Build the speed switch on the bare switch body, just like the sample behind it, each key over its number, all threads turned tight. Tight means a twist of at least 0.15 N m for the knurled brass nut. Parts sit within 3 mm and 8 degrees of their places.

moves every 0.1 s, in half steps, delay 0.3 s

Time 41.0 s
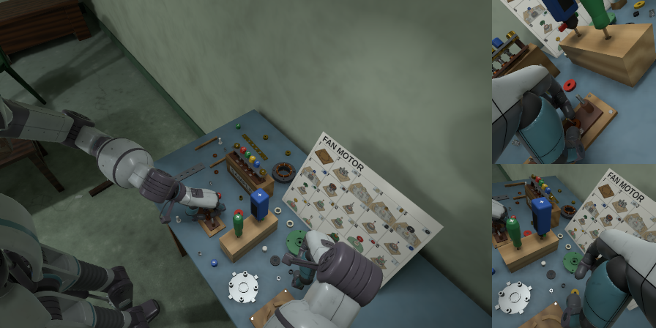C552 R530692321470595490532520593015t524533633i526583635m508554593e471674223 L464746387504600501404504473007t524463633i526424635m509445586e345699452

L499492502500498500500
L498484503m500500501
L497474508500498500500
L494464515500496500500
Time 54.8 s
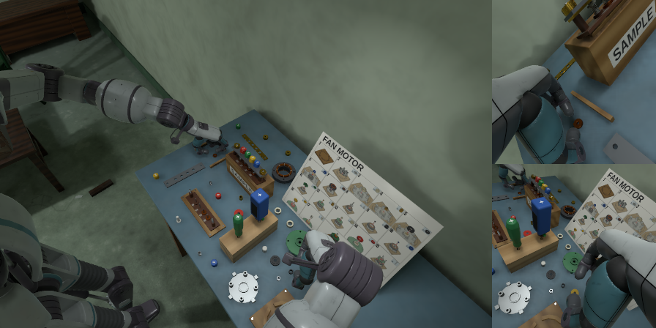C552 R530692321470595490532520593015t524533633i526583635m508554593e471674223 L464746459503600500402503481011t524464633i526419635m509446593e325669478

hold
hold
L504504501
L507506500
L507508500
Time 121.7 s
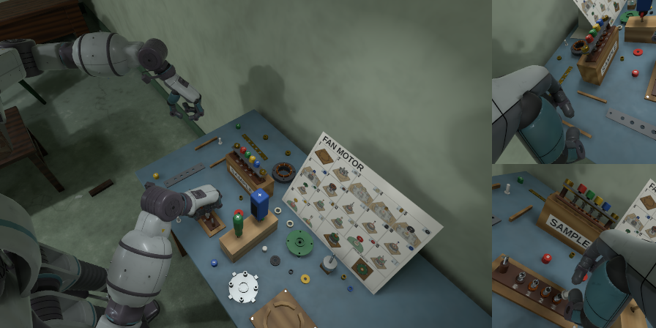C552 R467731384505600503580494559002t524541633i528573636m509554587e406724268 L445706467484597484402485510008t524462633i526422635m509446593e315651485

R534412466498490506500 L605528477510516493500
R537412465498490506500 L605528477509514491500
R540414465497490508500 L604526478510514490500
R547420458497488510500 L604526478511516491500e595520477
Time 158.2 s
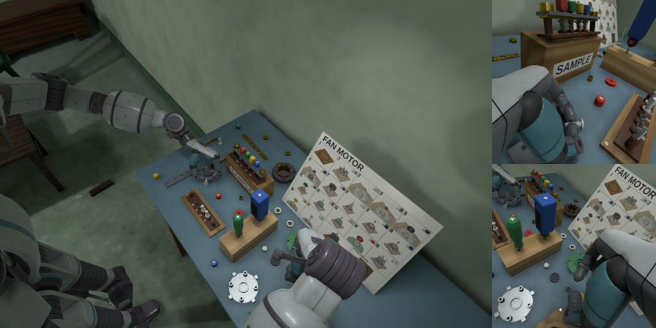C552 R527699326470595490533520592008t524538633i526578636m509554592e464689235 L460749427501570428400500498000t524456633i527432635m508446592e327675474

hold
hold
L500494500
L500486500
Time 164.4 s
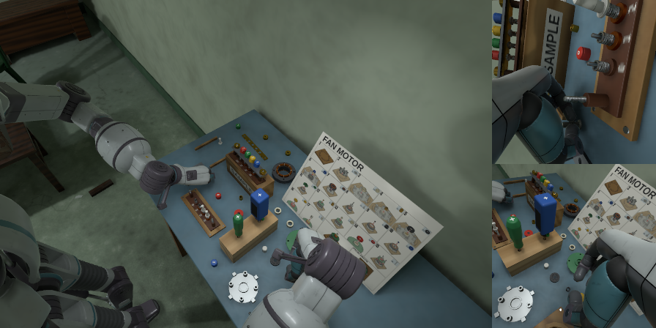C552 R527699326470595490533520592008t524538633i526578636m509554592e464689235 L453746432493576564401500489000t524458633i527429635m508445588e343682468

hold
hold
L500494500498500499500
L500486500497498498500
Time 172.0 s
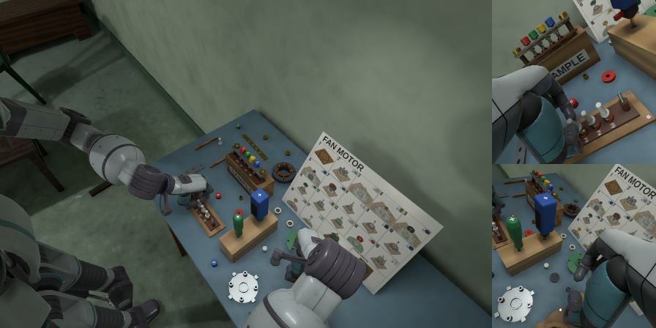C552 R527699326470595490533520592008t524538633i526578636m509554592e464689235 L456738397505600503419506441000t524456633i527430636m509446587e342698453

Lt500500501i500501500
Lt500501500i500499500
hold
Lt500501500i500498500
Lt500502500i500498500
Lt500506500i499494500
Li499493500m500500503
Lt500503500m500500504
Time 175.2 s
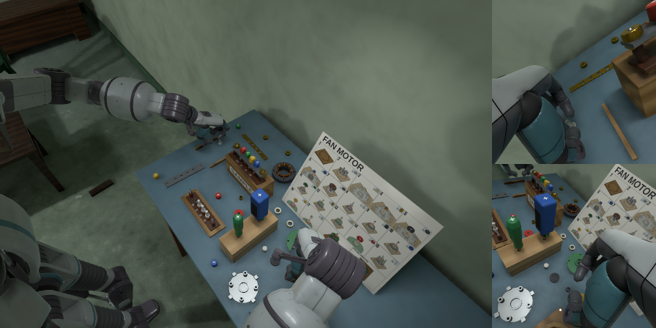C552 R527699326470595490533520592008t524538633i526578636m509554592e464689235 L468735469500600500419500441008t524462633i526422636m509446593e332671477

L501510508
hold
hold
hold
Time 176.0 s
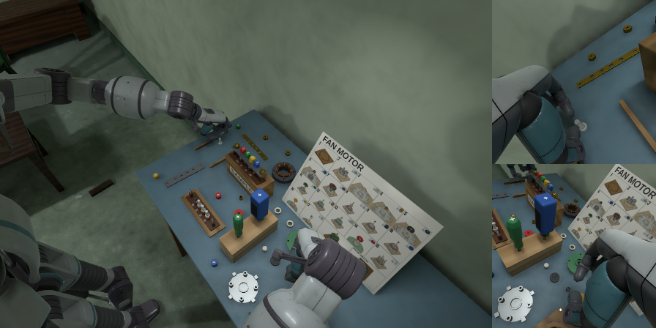C552 R527699326470595490533520592008t524538633i526578636m509554592e464689235 L469740476500600500419500441008t524462633i526422636m509446593e332671476

L503522502
L502518501
hold
hold
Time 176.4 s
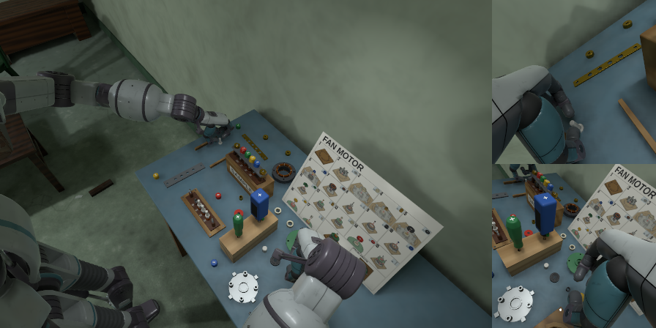C552 R527699326470595490533520592008t524538633i526578636m509554592e464689235 L471745476500600500419500441008t524462633i526422636m509446593e334673475

hold
hold
Lt500498500i500503500
Lt500495500i501506500
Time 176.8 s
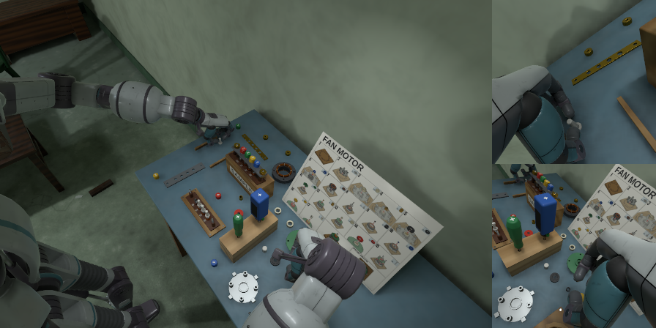C552 R527699326470595490533520592008t524538633i526578636m509554592e464689235 L471746477500600500419500441008t524462633i526422636m509446593e335674475

L499500502
Lt500496500i501506500
Lt499497500i500506500
Li500506500
Lt500501499i500501499
Lt501500499i501501498m500500498
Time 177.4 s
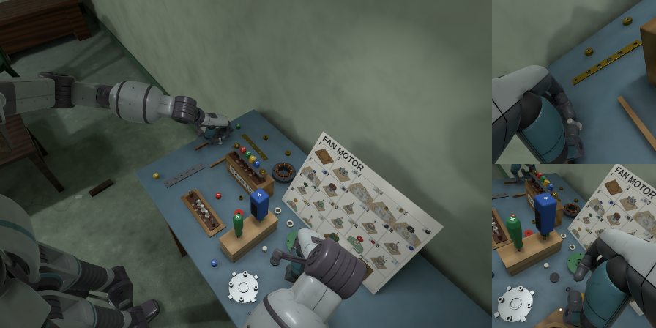C552 R527699326470595490533520592008t524538633i526578636m509554592e464689235 L471746477500600500419500441000t524457634i527429636m509446593e334674475

Li500501498m500500496
Lt500497499i500503499
Lm500500496
hold
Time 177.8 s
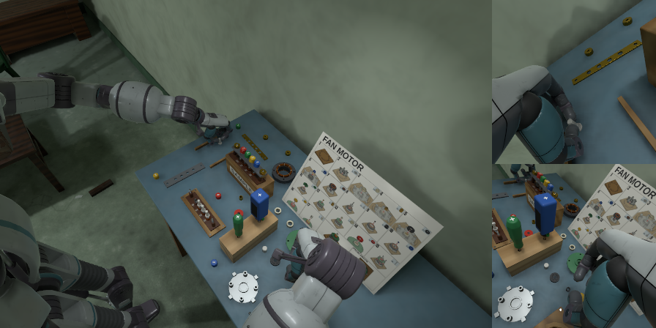C552 R527699326470595490533520592008t524538633i526578636m509554592e464689235 L471746477500600500419500441000t524458633i528431635m509446592e334674475

hold
hold
hold
L501494498e501492506
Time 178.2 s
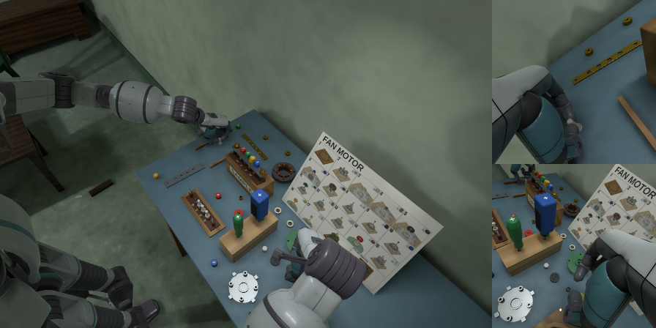C552 R527699326470595490533520592008t524538633i526578636m509554592e464689235 L471746477500600500419500441000t524457633i527431636m509446588e334674475

L501484498
L500468497
L499458492
L493450478
L491450461
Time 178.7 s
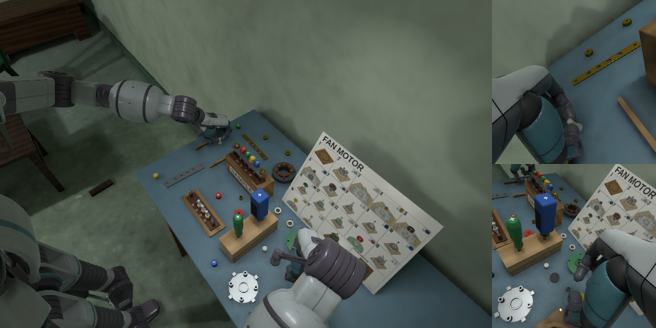C552 R527699326470595490533520592008t524538633i526578636m509554592e464689235 L471745477500600500419500441000t524457633i527431636m509446587e335673475

L484458437501500498500
L481468417
L478478403e496512492
L478482400500500500500e503516490
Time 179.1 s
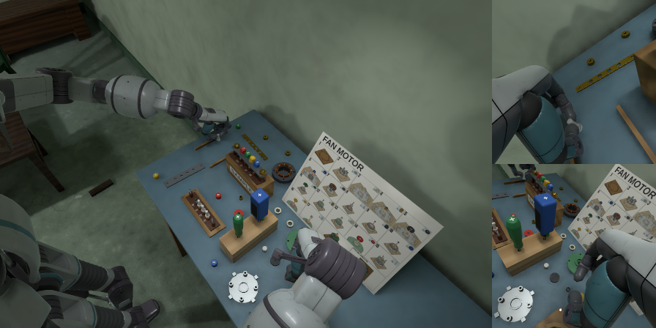C552 R527699326470595490533520592008t524538633i526578636m509554592e464689235 L470736473501600500419501441000t524457633i527431636m509446587e333671477

L477490398503500500500e503522485
L476494397
L477492398
L474494398500500500500
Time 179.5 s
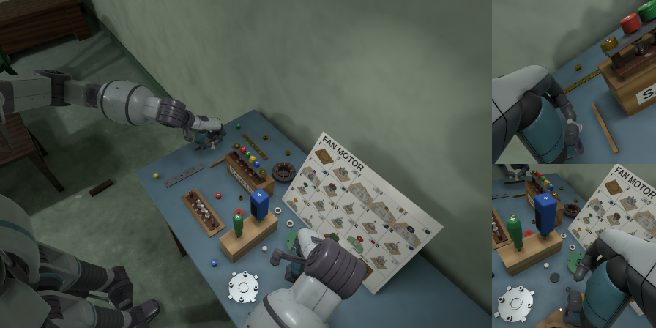C552 R527699326470595490533520592008t524538633i526578636m509554592e464689235 L465730455502600501419502441000t524457633i527431636m509446587e332673475

L476494399
L476496397501500498500e518538471
L476500397
L478506400
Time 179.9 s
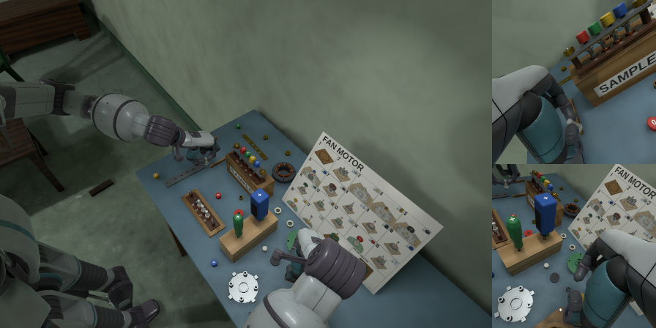C552 R527699326470595490533520592008t524538633i526578636m509554592e464689235 L460729434503600502419504441000t524457633i527431636m509446587e333680470

L480514412500500500500
L482524426
L487526449503500500500
L492526470
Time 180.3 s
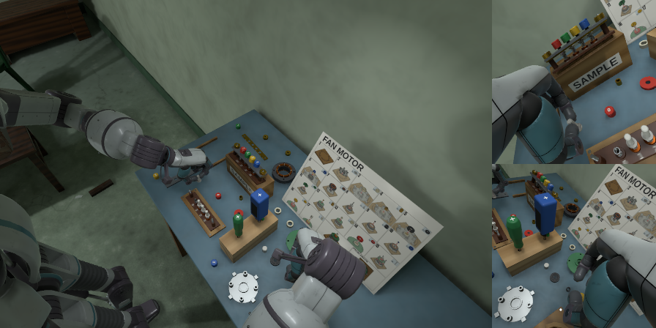C552 R527699326470595490532520592008t524538633i526578636m509554592e464689235 L455728414504600503419505441000t524457633i527431636m509446587e336688464

L498516486500500500500
hold
hold
hold
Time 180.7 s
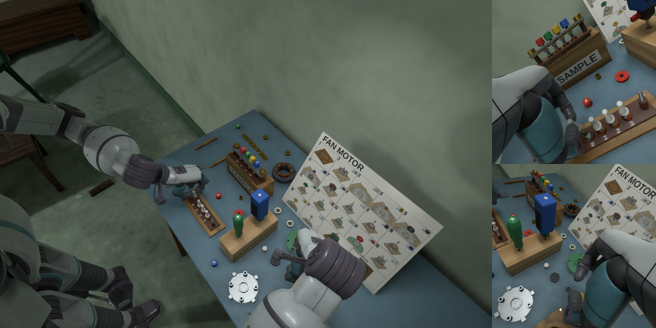C552 R527699326470595490533520592008t524538633i526578636m509554592e464689235 L452733402505600504420506441000t524457633i527431636m509446587e337695457

Le503494507
L500502503
L502506504
L500508503
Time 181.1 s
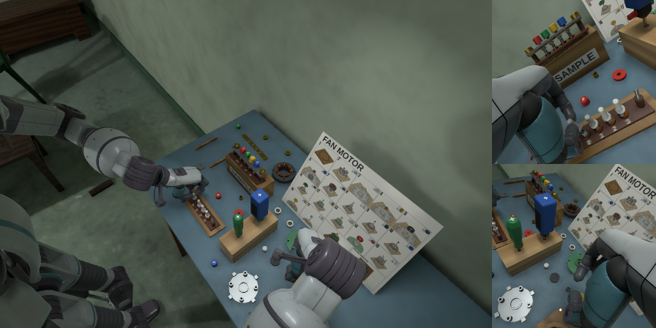C552 R527699326470595490533520592008t524538633i526578636m509554592e464689235 L452734402505600503419506441000t524457633i527431636m509446587e337695456

L500508500
L500510500
L500510500
L500510500
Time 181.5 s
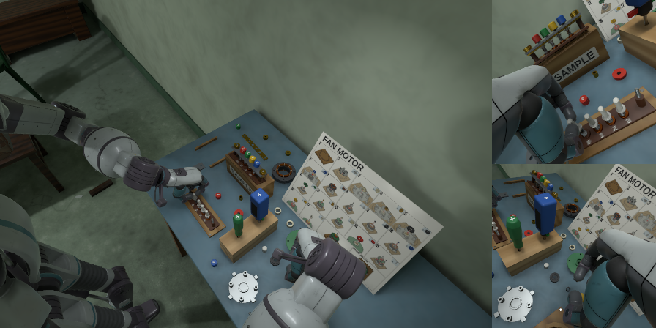C552 R527699326470595490533520592008t524538633i526578636m509554592e464689235 L452735402505600503419506441000t524457633i527431636m509446587e337694457

L500510500
L500510500
L500508500
hold
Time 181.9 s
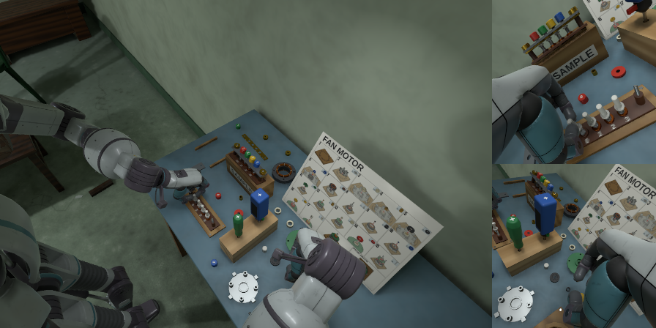C552 R527699326470595490533520592008t524538633i526578636m509554592e464689235 L452737402505600503419506441000t524457633i527431636m509446587e337695457

hold
hold
Lt501499500i500501500
Lt500501500i500501500
Li500499500
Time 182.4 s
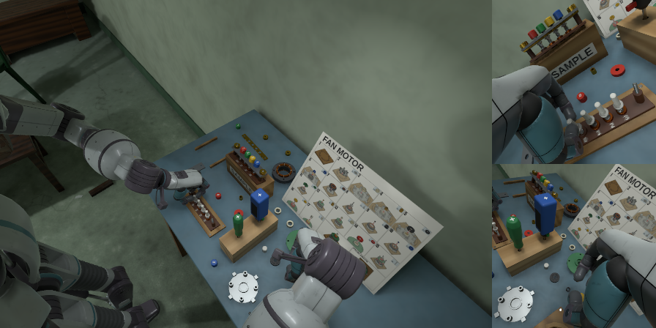C552 R527699326470595490533520592008t524538633i526578636m509554592e464689235 L452738402505600503419506441000t524457633i527431636m509446587e336695456

Lt500501500
Lt500501500i500498500
Lt500502500i500498500
Lt500505500i499494500
Lt500508501i498490500m500500503
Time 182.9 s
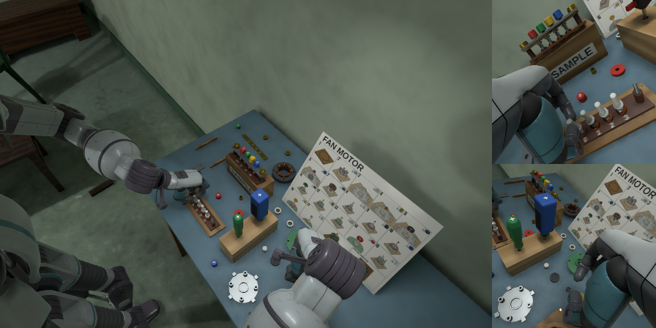C552 R527699326470595490533520592008t524538633i526578636m509554592e464689235 L452738402505600503419506441000t524458633i527430636m509446587e336695456

Lt500508501i498490499m500500504
Lt500504500m500500503
Lt501500500m500500503
Li500499500
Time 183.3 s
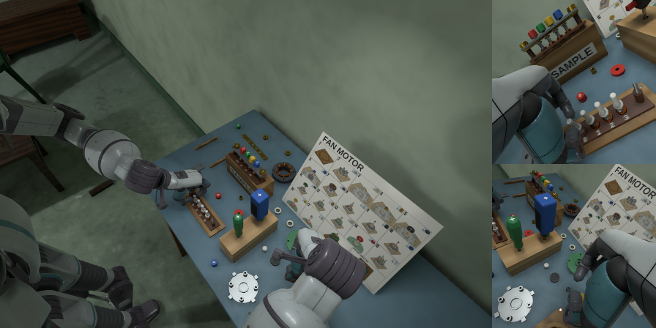C552 R527699326470595490533520592008t524538633i526578636m509554592e464689235 L452738402505600503419506441012t524465634i526421636m509446590e336695456

L500496500
L500490500
L500478503
L503468507
L505462521
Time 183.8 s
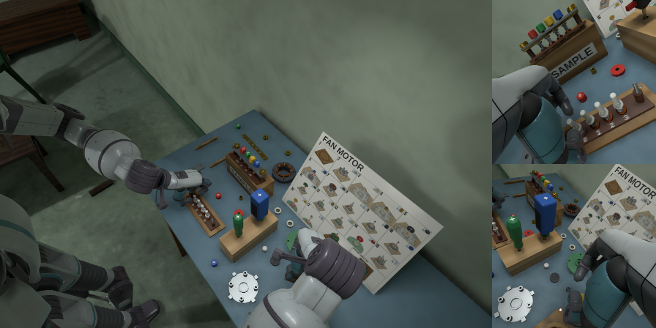C552 R527699326470595490533520592008t524538633i526578636m509554592e464689235 L452738402505600503419506441013t524465634i526418635m509446592e336695456

L506468539498502499500e496470529
L511474564496502499500e485458541
L519478587e478450548
L524484601496502499500e475446546
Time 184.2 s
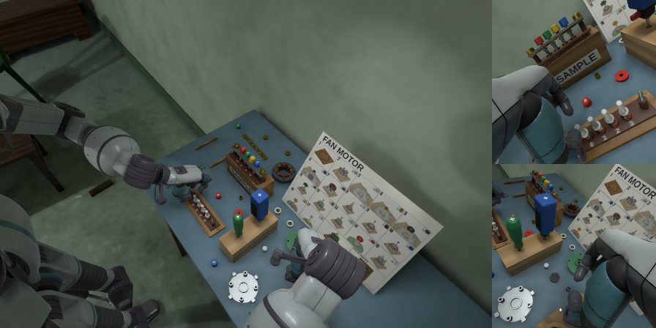C552 R527699326470595490533520592008t524538633i526578636m509554592e464689235 L453732404505600503419506441013t525465634i526418635m509446592e337694458

L529486607494502498500e476446544
L535494606494502498500e480452538
L542502603494500498500e492462531
L552506599494502498500
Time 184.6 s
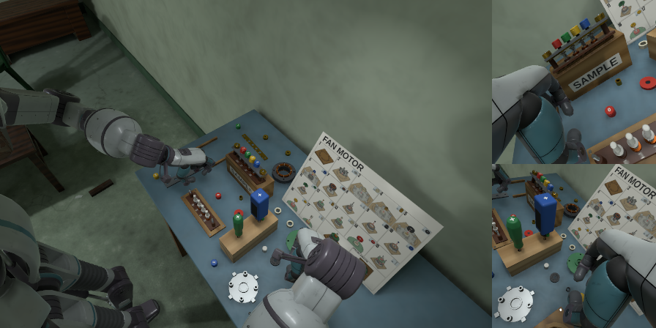C552 R527699326470595490533520592008t524538633i526578636m509554592e464689235 L456728419505600501419505442013t525465634i526418635m509446592e334684467

L560512595494502498500
L570514587495502497500
L579516579495500497500
L585518570495500497500e557500499
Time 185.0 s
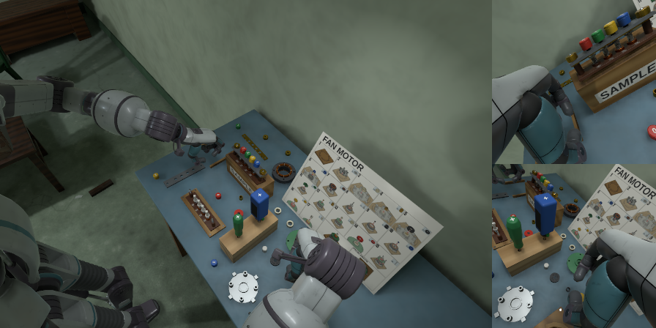C552 R527699326470595490533520592008t524538633i526578636m509554592e464689235 L465728440506600497418503443013t525465634i526418635m509446592e333676473

L591518562495502497500e568500497
L593522556495502497500e575504492
L594528550495502497500e580510484
L587534543497500498500e576512480
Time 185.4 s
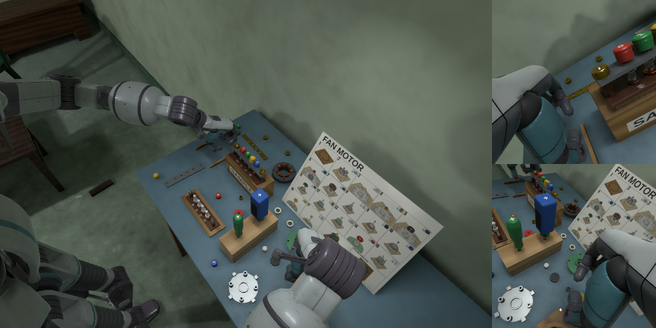C552 R527699326470595490533520592008t524538633i526578636m509554592e464689235 L480731456507600493417501444013t525465634i526418635m509446592e341675474

L576540535497500498500e568512477
L554544521e550512479
L532538513
L515524506
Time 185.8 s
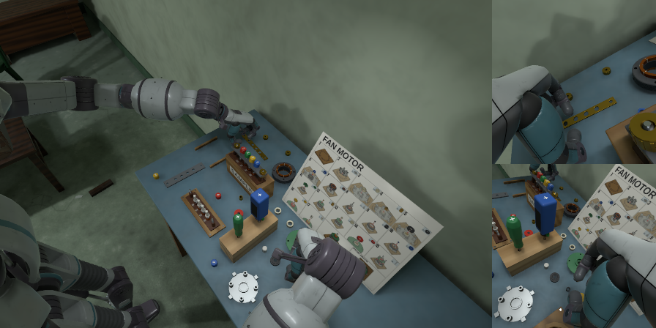C552 R527699326470595490533520592008t524538633i526578636m509554592e464689235 L499736467507599489417500445013t525465634i526418635m509446592e357676472

L506514499
L501504498501500498500
hold
hold
